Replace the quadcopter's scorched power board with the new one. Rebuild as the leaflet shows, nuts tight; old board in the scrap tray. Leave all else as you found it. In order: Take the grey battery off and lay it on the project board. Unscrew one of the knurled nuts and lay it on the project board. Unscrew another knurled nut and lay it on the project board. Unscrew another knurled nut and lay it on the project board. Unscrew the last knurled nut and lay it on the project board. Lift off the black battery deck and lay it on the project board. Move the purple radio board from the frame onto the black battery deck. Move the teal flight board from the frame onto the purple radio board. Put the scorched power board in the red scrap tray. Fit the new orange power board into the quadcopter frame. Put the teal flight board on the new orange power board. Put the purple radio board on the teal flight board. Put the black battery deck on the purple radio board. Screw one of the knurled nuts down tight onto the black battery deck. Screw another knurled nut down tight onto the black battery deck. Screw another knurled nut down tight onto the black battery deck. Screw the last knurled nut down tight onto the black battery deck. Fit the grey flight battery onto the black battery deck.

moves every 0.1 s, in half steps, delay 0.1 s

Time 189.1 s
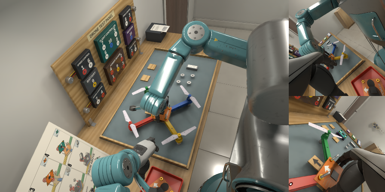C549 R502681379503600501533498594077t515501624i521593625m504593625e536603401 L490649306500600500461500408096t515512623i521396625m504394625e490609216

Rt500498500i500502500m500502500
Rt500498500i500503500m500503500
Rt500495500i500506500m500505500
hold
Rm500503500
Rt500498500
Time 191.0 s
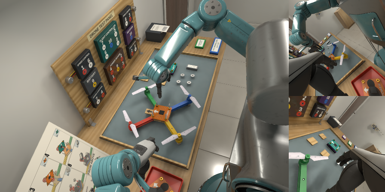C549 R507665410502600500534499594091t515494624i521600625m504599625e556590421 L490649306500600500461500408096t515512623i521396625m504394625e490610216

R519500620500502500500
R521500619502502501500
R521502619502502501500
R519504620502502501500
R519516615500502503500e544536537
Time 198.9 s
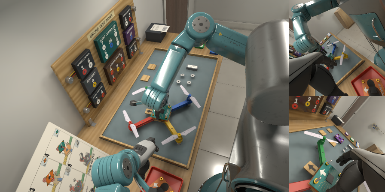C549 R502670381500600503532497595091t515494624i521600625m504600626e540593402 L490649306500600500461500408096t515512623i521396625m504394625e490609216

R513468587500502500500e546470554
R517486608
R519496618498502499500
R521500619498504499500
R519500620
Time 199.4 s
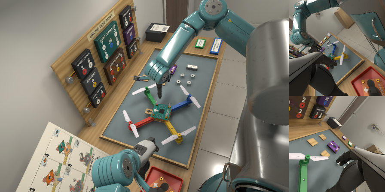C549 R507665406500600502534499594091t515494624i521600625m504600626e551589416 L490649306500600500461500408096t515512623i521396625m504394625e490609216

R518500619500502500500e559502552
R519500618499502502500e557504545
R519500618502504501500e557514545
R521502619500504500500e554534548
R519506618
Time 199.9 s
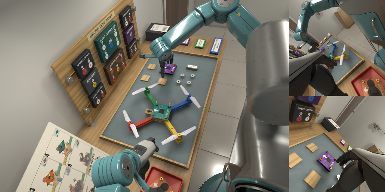C549 R512665442500600500537500593091t515494624i521600625m504600626e570594433 L490649306500600500461500408096t515512623i521396625m504394625e490609216

R517526608e537544536
R514546590502502501500e525556529
R508554553e512554520
R503548518
R500530500
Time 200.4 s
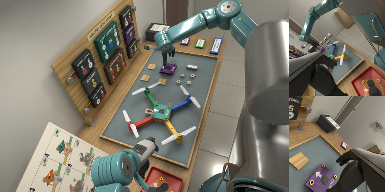C549 R516676461500600500538500592091t515494624i521600625m504600626e576606439 L490649306500600500461500408096t515512623i521396625m504394625e490609216

hold
hold
R501498498
R501502498
R498522499501500498500
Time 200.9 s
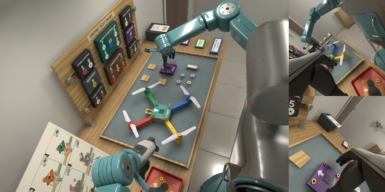C549 R516677460499600500538500593091t515494624i521600625m504600626e575606439 L490649306500600500461500408096t515512623i521396625m504394625e490609216

R497540497503500497500
R498542499
R500534500
R501520498
hold
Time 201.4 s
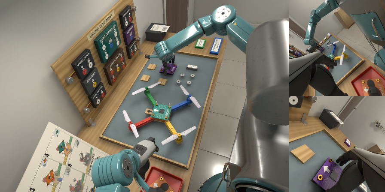C549 R515686460501600501538498592091t515494624i521600625m504600626e573610439 L490649306500600500461500408096t515512623i521396625m504394625e490609216

hold
Rt500503500i500497500m500498500
Rt500509500i500492500m500492500
Rt500512500i500488500m500489500
Rt500511500i500489500m500489500
Rt500501500i500500501m500502499
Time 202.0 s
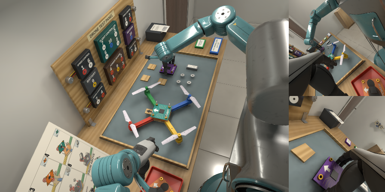C549 R515686460501600502538498593076t515500624i521591625m504592626e573611439 L490649306500600500461500408096t515512623i521396625m504394625e490609216

Rt500505501i500500501m500503500
Rt500506501
Rt500508501i500495500m500497500
Rt500506500i500494500
hold
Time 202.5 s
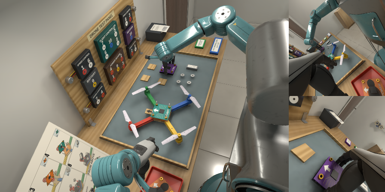C549 R515686460501600502538498593076t515502625i521593626m504594625e573611439 L490649306500600500461500408096t515512623i521396625m504394625e490609216

Rm500498500
R500496500
R500478500
R500458500
R500446500
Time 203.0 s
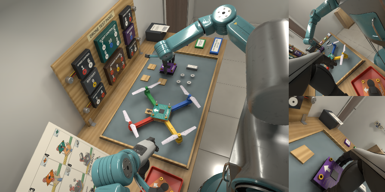C549 R515682460501600502538498593077t515501624i521592626m504593625e574609439 L490649306500600500461500408096t515512623i521396625m504394625e490609216

R498442499e508466496
R499440494e507464495
R497440485e502470494
R493452455501498498500
R486464423
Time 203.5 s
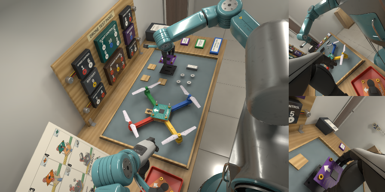C549 R515667457501600502538498593077t515501624i521592626m504593625e576602439 L490649306500600500461500408096t515512623i521396625m504394625e490609216

R482480399t501507501i499496500
R481494385500498500500
R481500380e450488469
R481500380498498499500e439484457
R481500380498498499500e438470446
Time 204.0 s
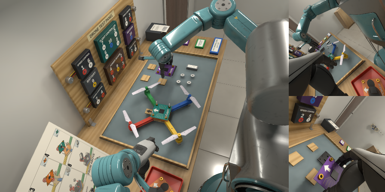C549 R510664425501600503536497593076t516502625i521592625m504593625e563597430 L490649306500600500461500408096t515512623i521396625m504394625e490609216

R481502380e438470437 Le498498499
R481500380499498502500e438468427 Le498500499
R479500381e439476420
R479502381498496499500e442476410
R483508387e447490414
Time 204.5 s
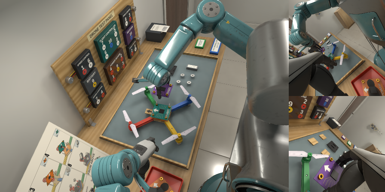C549 R504664393501600503533497594076t516502625i521593625m504593625e546590409 L490649306500600500461500408096t515512623i521396625m504394625e490609216

R486518410e460504435
R492524441
R495520472
R496506492
hold
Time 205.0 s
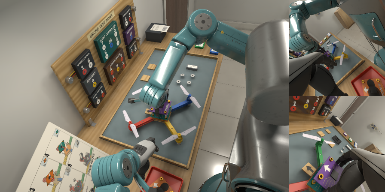C549 R502668379501600502533497594076t516502625i521593625m504593625e539592399 L490649306500600500461500408096t515512623i521396625m504394625e490609216

hold
R502508501498498499500
R502516501
R502518501
R500518500
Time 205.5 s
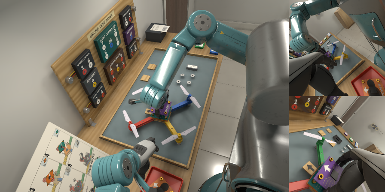C549 R502671379502600502532498595076t516502625i521593625m504593625e539593399 L490649306500600500461500408096t515512623i521396625m504394625e490609216

R500518500
R500518500
R500518500
R500516500t499505500i500496500m500499500
R500510500t500502500i500499500
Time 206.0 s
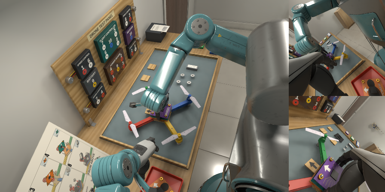C549 R502676379502600502532498595077t516502625i521593625m504593625e537596399 L490649306500600500461500408096t515512623i521396625m504394625e490609216

Rt500499500i500501500m500501500
Rt500499500i500502500m500502500
Rt500498500i500502500m500503500
Rt500498500i500503500m500503500
Rt500495500i500505500m500505500
Rt500495500
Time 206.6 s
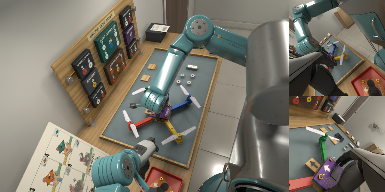C549 R502676379502600502532498595083t515499624i521596625m504597625e537596399 L490649306500600500461500408096t515512623i521396625m504394625e490609216

Ri500503500
hold
hold
hold
R500472500
R502446507
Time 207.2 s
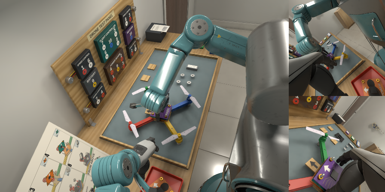C549 R502674379502600501532498595091t515494624i521600625m504600625e538595399 L490649306500600500461500408096t515512623i521396625m504394625e490609216

R506446539
R511462577500502500500
R515480604500504500500e550480565
R517492613e554490569
R519498618500502500500e557498569
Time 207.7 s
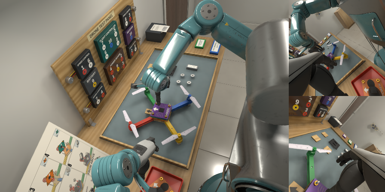C549 R505665399501600501534498594091t515494624i521600625m504600625e549589413 L490649306500600500461500408096t515512623i521396625m504394625e490610216

R519500620500502500500e560502566
R519498620500504500500e558502556
R519500618e555506549
R519502618502502501500e555512546
R518500619500502503500e557522547
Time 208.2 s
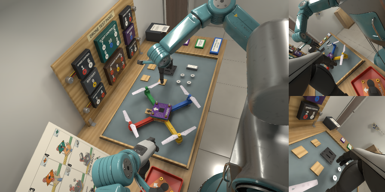C549 R511665431501600500536499593091t515494624i521600625m504600625e565591429 L490649306500600500461500408096t515512623i521396625m504394625e490610216

R521500619e549532544
R519510615500504500500e543540539
R514538595e528554532 Le499500502
R511562571e517564527
R506566539
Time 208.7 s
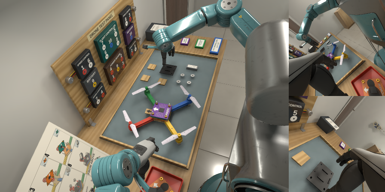C549 R515672459501600499538500592091t515494624i521600625m504600625e575603439 L490649306500600500461500408096t515512623i521396625m504394625e490609216

R503554513
R500530500502500501500
hold
hold
hold
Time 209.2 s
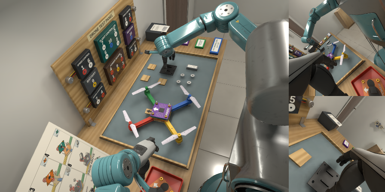C549 R516680461500600500538500592091t515494624i521600625m504600625e575607439 L490649306500600500461500408096t515512623i521396625m504394625e490610216

R497520497503500500500
R495540496
R497544497503500500500
R498534499e496530502
R500518500
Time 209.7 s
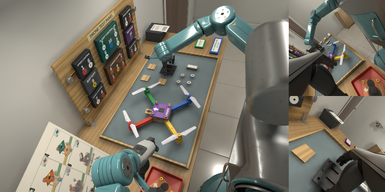C549 R515687460501600502538498592091t515494624i521600625m504600625e572611439 L490649306500600500461500408096t515512623i521396625m504394625e490610216

hold
hold
R500500500t500503500i500496500m500497500
Rt500509500i500491500m500492500
Rt500512500i500487500m500488500
Rt500511500i500489500m500488500
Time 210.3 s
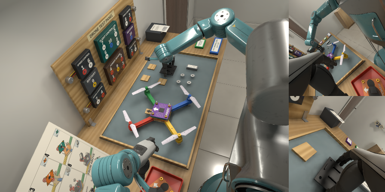C549 R515688460501600502538498592080t515499625i521594625m504595625e573613439 L490649306500600500461500408096t515512623i521396625m504394625e490609216

Rt500503501i500499501m500501500
Rt500510501i500497501m500501500
Rt500516501i500493501m500500499
Rm500497500
Ri500489500m500494500
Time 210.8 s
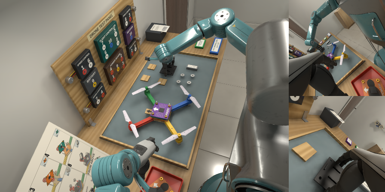C549 R515688460501600502538498592076t515502625i521592626m504594625e573613439 L490649306500600500461500408096t515512623i521396625m504394625e490609216

Rt501514500
hold
hold
hold
R500478500
R500454500
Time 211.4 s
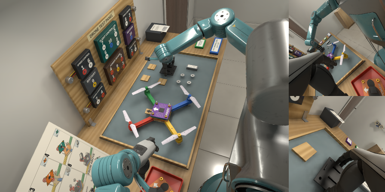C549 R515688460501600502538498592075t515502624i521591625m504592625e573613439 L490649306500600500461500408096t515512623i521396625m504394625e490609216

R500442500
R500440500
R500438497
R498438490
R494446466e498472493
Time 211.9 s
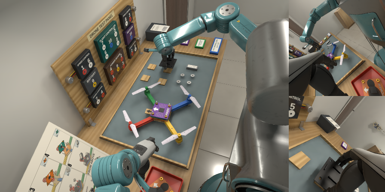C549 R515672460500600502538498592075t515502624i521591625m504592625e576606440 L490649306500600500461500408096t515512623i521396625m504394625e490609216

R489456436e485472487
R485474406500498500500e473478483
R481488388e460484477
R480498377500498500500t502515501m500496500e444484467
R479500376498496499500e438476456
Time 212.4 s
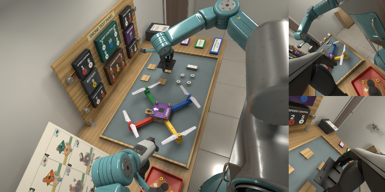C549 R512664441500600502537498593075t515502624i521591625m504592625e570601436 L490649306500600500461500408096t515512623i521396625m504394625e490609216

R479500376e435462443
R480500377500498500500e432464435
R479502376500498500500e434468424
R479500376498498499500e437468416
R480500377498498499500e440470406
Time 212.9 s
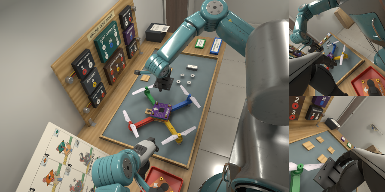C549 R506664404500600503535497594075t516502625i521591625m504592625e549591415 L490649306500600500461500408096t515512623i521396625m504394625e490610216

R482506381e448484412
R485518406497498500500
R489524436
R494518469500498500500
R498506490
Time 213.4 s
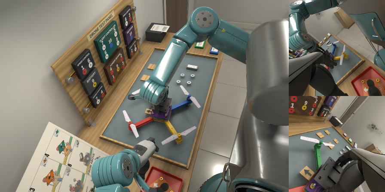C549 R502668379501600502533498594075t516502625i521591625m504592625e539592399 L490649306500600500461500408096t515512623i521396625m504394625e490609216

hold
hold
R502508501496500499500
R503516503
R502518504497498497500t500515500
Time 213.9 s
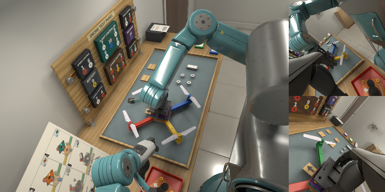C549 R502669379501600501533499594075t516502625i521591625m504592625e539593400 L490649306500600500461500408096t515512623i521396625m504394625e490609216

R500514503
R500514500500500500500
R500514500t500511501i499493501m500497500
R500508500t500504500i500498500m500499500
R500502500t500499500i500501500m500501500
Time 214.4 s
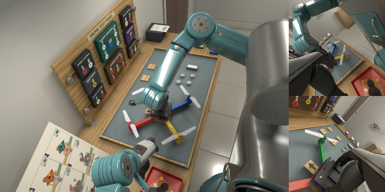C549 R502673379502600500532499595076t516501625i521592626m504592625e538595400 L490649306500600500461500408096t515512623i521396625m504394625e490609216

Rt500499500m500501500
Rt500498500i500502500m500502500
Rt500498500i500502500m500503500
Rt500495500i500506500m500506500
hold
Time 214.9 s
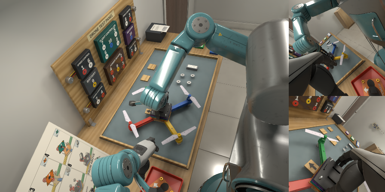C549 R502674379502600500532499595081t516499625i521594625m504595625e538595400 L490649306500600500461500408096t515512623i521396625m504394625e490609216

Ri500504500
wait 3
Rt500499500
Rt500498500i501502500m500501500
Rt500496499i502504499m501504500
Rt500495499i502505499m502506500
Ri502504499m502506500
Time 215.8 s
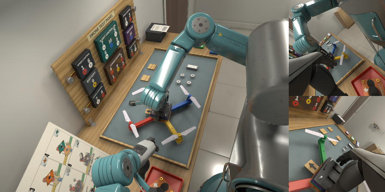C549 R502673379502600501532499595096t515491624i523603625m505603625e538595400 L490649306500600500461500408096t515512623i521396625m504394625e490609216

Rt500497499
hold
hold
hold
hold
R502474501
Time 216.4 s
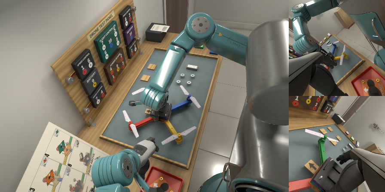C549 R502673379502600501532499595096t516488623i524606624m506606625e538595400 L490649306500600500461500408096t515512623i521396625m504394625e490609216

R504450508500492500500t500508501i500494501m500497500
R517450535500464500500t500513501i500488501m500492500
R532466568500434500500t500516501i500485501m500488500e572452576
R541484591500412500500t499514500i500488500m500488500e600462602
R546494598500404500500t499513500i500488500m500488500e627482619
